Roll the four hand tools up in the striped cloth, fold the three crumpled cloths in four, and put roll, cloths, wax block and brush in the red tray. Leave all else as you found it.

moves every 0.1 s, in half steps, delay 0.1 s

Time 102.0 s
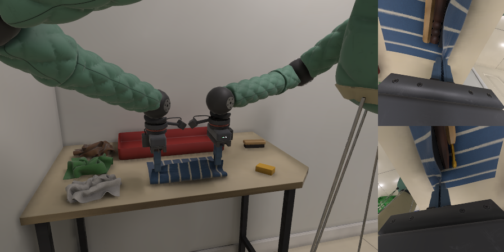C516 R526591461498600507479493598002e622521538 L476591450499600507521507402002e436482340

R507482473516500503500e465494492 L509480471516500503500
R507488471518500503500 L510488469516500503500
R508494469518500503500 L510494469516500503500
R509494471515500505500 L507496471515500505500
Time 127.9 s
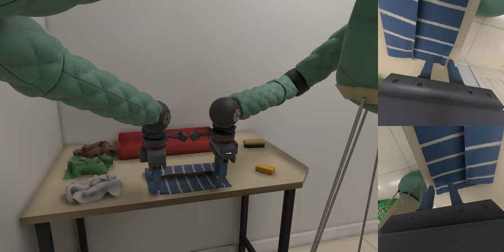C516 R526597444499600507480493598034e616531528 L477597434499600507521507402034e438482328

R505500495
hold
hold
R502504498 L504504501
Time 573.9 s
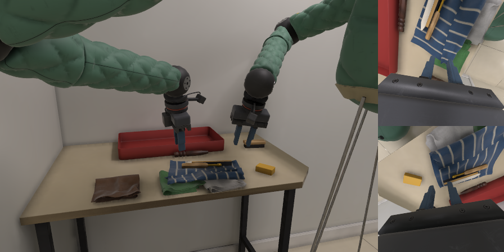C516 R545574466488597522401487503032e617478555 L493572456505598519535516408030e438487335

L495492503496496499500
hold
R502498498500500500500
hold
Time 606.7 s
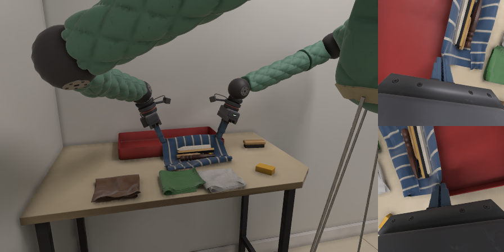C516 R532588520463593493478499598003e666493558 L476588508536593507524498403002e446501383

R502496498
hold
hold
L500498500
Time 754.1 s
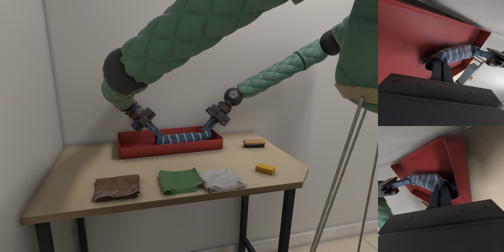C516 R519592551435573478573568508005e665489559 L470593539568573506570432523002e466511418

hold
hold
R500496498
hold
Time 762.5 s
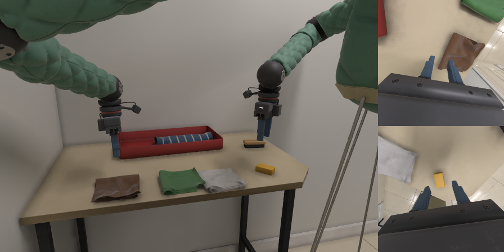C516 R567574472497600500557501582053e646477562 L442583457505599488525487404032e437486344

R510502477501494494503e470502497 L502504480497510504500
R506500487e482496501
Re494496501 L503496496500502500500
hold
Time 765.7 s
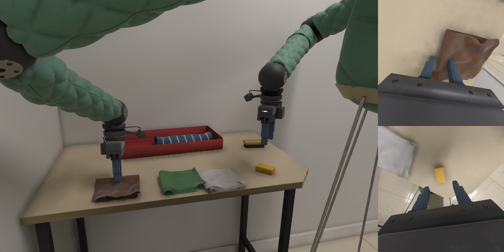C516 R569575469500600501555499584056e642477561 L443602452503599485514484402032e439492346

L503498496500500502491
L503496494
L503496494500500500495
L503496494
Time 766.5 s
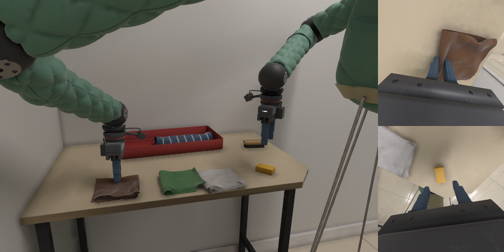C516 R569575469500600501555499584056e642477561 L443602450502599485514484402010e439492344

L503498492500500500495
L505498495500500500495
hold
L504498499
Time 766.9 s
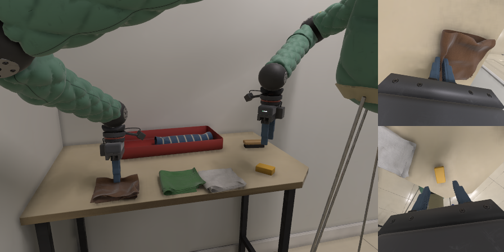C516 R569575469500600501555499584056e642477561 L444601449503599485514485402008e439492343

L502496498
L504494501
L504492503
L503488505
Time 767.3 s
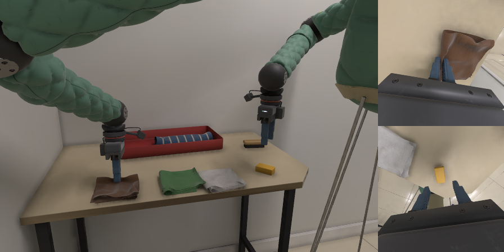C516 R569575470500600501555499584056e642477561 L444601449503599485514484402007e439492343

L503484507
L504484509
L504484509
L503484507
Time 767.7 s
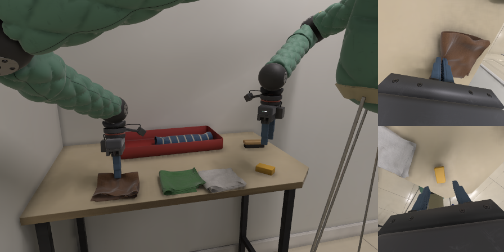C516 R569575470500600501555499584056e642477561 L444598451503599485514484402004e438491344

L503484505500500500490e497496518
L503484505
L503482507
L503484507
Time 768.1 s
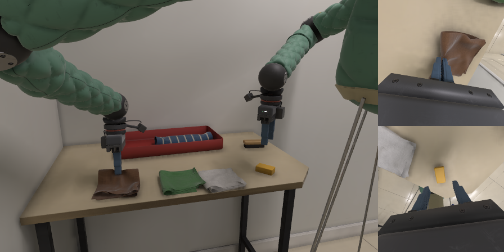C516 R569575469500600501555499584056e642477561 L444595453503599485514484402003e438489345

L503490505
hold
hold
hold
L506494503
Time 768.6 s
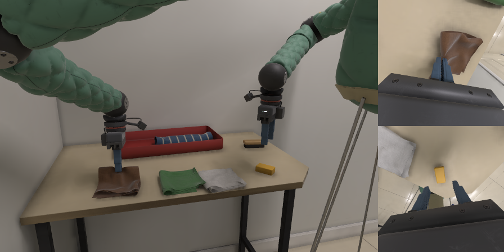C516 R569575470500600501555499584056e642477561 L444594453503599485514484402003e438489345

L508490510
L509488516
L511486520
L512484523
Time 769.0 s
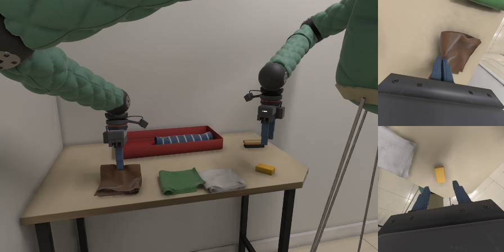C516 R569575470500600501555499584056e642477561 L446592456503599485514484402003e438489348

L512484523502502500500
L511484520
L511484520
L512486523500500498500
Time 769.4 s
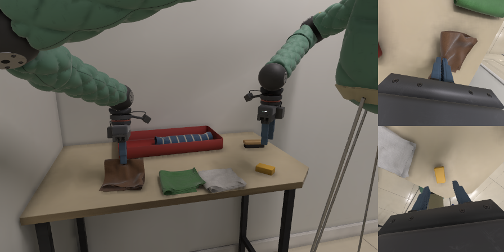C516 R569575470500600501555499584056e642477561 L447590461503599485513485402003e438489351

L512486523
L510486524
L511486526
L511486526
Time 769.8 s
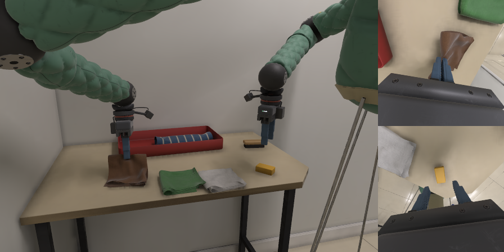C516 R569575470500600501555499584056e642477561 L449587467504599485513485402003e438490356

L511488526500498502500
L511490528
L511490528500498500500
L509490528500496500500e505502541
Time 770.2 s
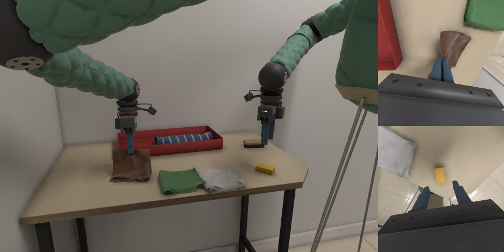C516 R569575470500600501555499584056e642477561 L451586472503599485514485402003e438490360

L509490528
L511488528500498502500
L511488530
L509490530500496500500
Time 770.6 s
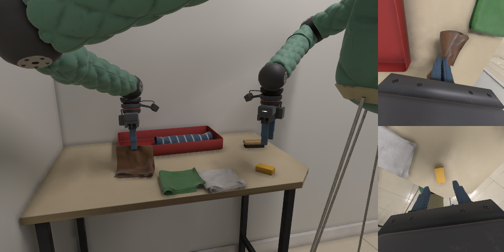C516 R569575470500600501555499584056e642477561 L453584479503599485516485402003e439490366

L507492530500496500500
L503492531
L500492533500496502500
L500494533
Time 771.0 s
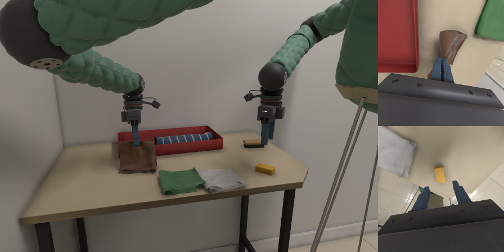C516 R569575470500600501555499584056e642477561 L453583487503599485519484403003e440491374

L502494533502496500500
L502494533502496500500
L500494533500496502500
L500496533
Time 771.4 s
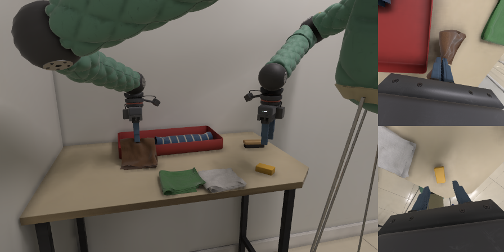C516 R569575470500600501555499584056e642477561 L453583494503599485521485404003e442492381

L500496533
L497496528502498500500
L497498528e513502543
L497500526500498502500
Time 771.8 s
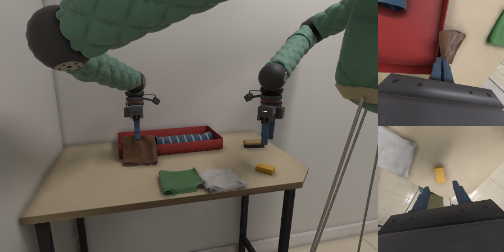C516 R569575470500600501555500584056e642477561 L452583501504599485522485404003e443492387

L497498528
L497500526
L495500526
L497500526502498500500
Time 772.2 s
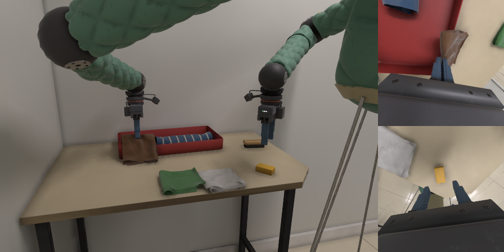C516 R569575470500600500555500584056e642477561 L451584507503599485523485404003e445492393

L496500524
L496504524
L498506524
L498506524
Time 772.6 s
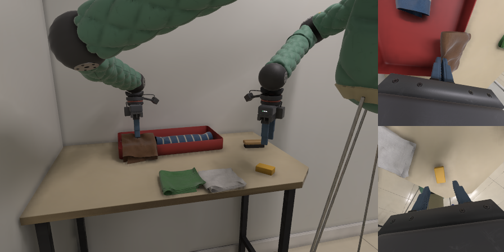C516 R569575470500600501555500584056e642477561 L449585513503599486524485404003e448494399

L498504524502500500500
L498504524
L496504522502500502500
L497504518
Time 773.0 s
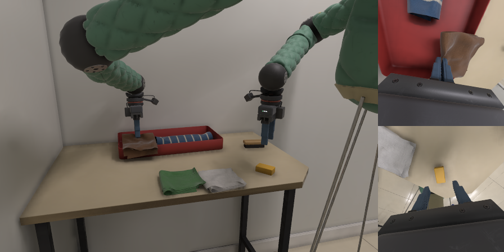C516 R569575470500600500555500584056e642477561 L448587518503599486524486404003e450495404

L500502512502500500500
L499500506
hold
hold
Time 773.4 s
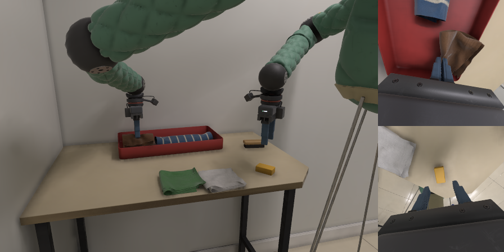C516 R569575470500600500555500584056e642477561 L448588520503599487524487404003e451495405

hold
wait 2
L501496496
hold
hold
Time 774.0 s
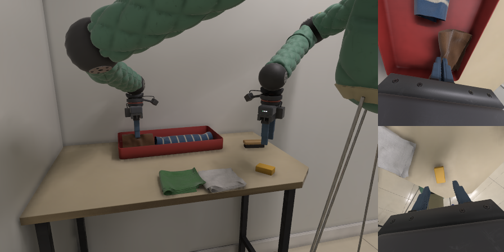C516 R569575470500600500555500584056e642477561 L448588520503599487524487404003e451495405

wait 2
L500498502
L499502504
L501504506
L499506508
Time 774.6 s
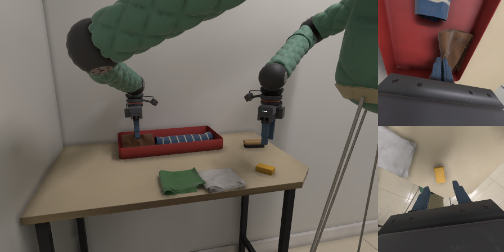C516 R569575470500600500555500584056e642477561 L447589521503599487524487404003e452496406

L498506510502500500500
L498506510
L498506510
L498508510502500502500
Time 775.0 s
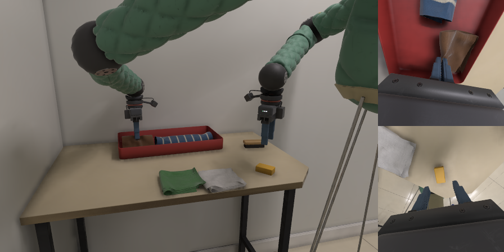C516 R569575470500600500555500584056e642477561 L447591524503599488524487404003e454497409

L498508510
L499508508
L499510508
L499510508
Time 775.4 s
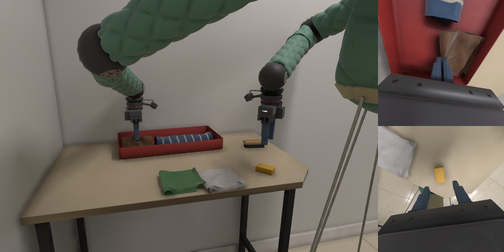C516 R569575470500600500555500584056e642477561 L446593526502599488524488404003e456498412

L499510506
L501510506
L499510506e523506533
L499508506
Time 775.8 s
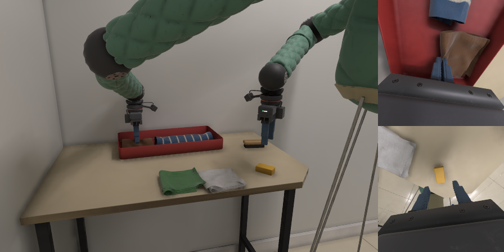C516 R569575470500600500555500584056e642477561 L445597528502599488524488404003e458499414

L499506506
L500506502
L500504502
L502504502
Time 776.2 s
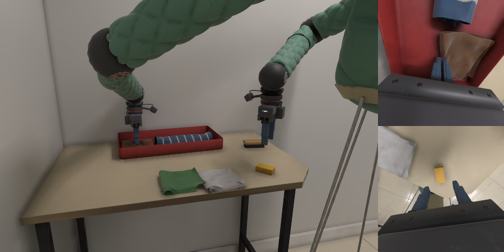C516 R569575470500600500555500584056e642477561 L445598529502599488524488404003e459500416

L502504502
L500502502502500500510
L502500502502500498505
L502498502502500498509
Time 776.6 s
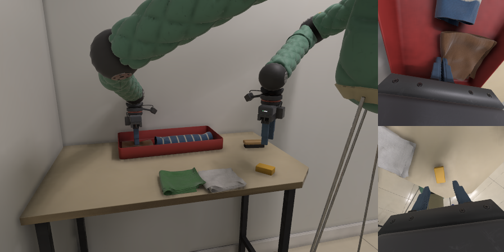C516 R569575470500600500555500584056e642477561 L445599530503599488524488404008e460500417

L501498504504500501500
L500496502504500503509
L500494502
L500494502502500500506
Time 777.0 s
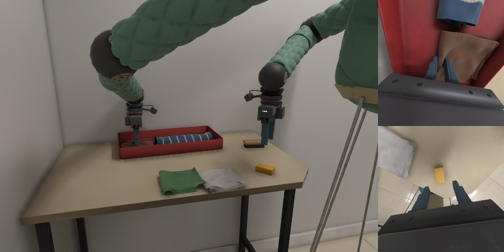C516 R569575470500600500555500584056e642477561 L445599531502600490524490403018e460501417

L502494502
L500494500504500501500
L500490500
L500484498502500500503
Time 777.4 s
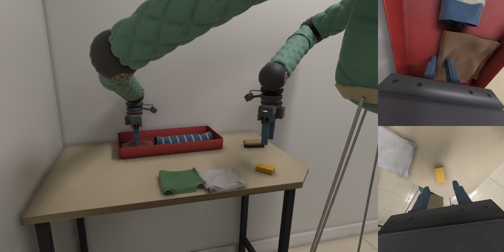C516 R569575470500600500555500584056e642477561 L444599532501600492524492403024e459500416

L502480500504500501500
L500482498
L500482498502500500500
L500480498504498501500
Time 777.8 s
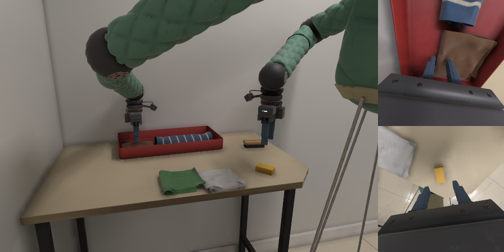C516 R569575470500600500555500584056e642477561 L444595532501600494524494403027e458499415

L501478494
L504474489502500500503
L504472487504498501500
L502472486
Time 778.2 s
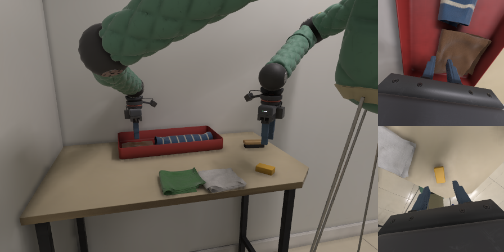C516 R569575470500600500555500584056e642477561 L445590530501600497525497403030e454497410

L504472489502498500500
L504472489502498500500e498490502
L502472488502498500500
L504472489504498501500
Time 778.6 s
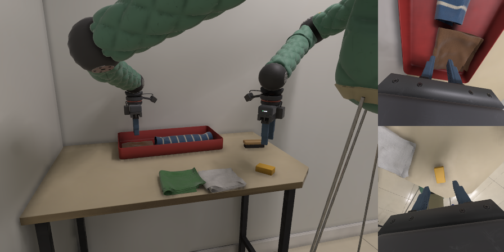C516 R569575470500600500555500584056e642477561 L445585528500600499527499404030e451494406

L504474487504498501503
L502474488
L503482492
hold
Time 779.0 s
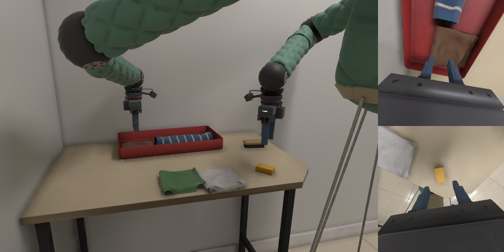C516 R569575470500600500555500584056e642477561 L446580526500600500527501404033e449492402

hold
hold
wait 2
L504494491500496500500
L507492481500492500500
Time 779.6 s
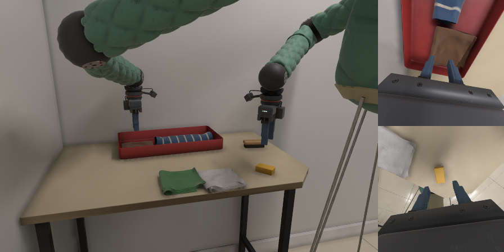C516 R569575470500600500555500584056e642477561 L446580526500600500528500404033e449492402

L512490470500486500500
L515488462500484500500
L517488460500482500500
L517488460500482500500
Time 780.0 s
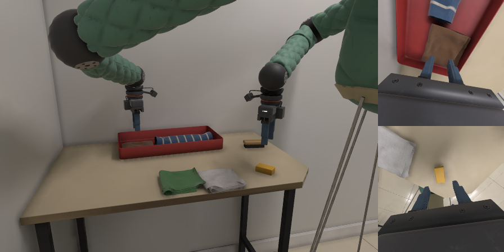C516 R569575470500600500555500584056e642477561 L448579519500600500538500407033e446492394

L517488460500482500500e494500479
L515488460500482500500e492496476
L515488460500482500500
L515490460500482500500
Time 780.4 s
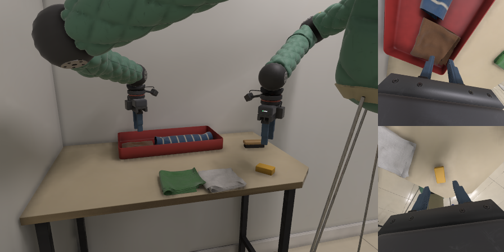C516 R569575470500600500555500584056e642477561 L451577511499600501550501414033e443491386

L517490460500480500500
L520492459500478498500
L520496457498476498500
L520500457498476498500
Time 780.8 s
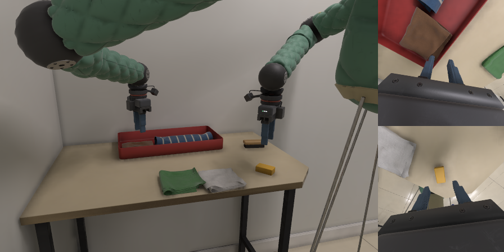C516 R569575470500600500555500584056e642477561 L455575502500600501564501423033e441492377

L522502457500474498500
L520500457500474500500
L520500457498474500500
L522500457498474498500e498504477
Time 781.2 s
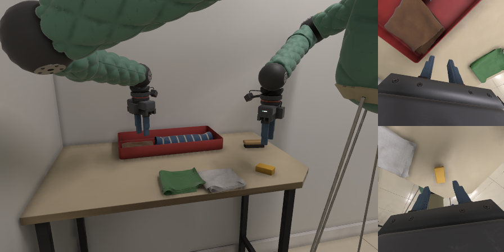C516 R569575470500600501555500584056e642477561 L459576493501600500578500437033e440493369

L522500459500476498500
L520500457500474498500
L522500457500474498500
L520502457498476500500
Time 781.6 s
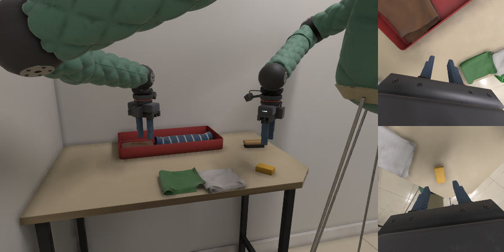C516 R569575470500600500555500584056e642477561 L463577483502600501589499454033e439494360

L522500459498476500500
L522500459500474498500
L522504459500476498500
L519506461498478498500
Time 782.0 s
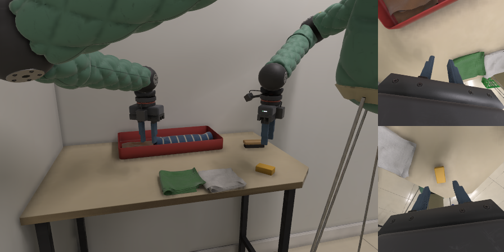C516 R569575470500600501555500584056e642477561 L468578474503600501596498472033e440495352

L519508465498480498500
L516510466500482500500
L516510466500484500500e501502484
L518512467498484498500
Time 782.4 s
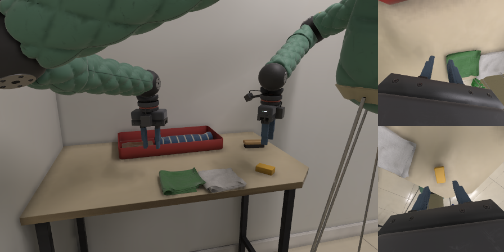C516 R569575470500600501555499584056e642477561 L471580466503600501599497486033e440496345

L518512467498484498500
L516512466500484498500
L516510466500484500500
L518510467498484500500
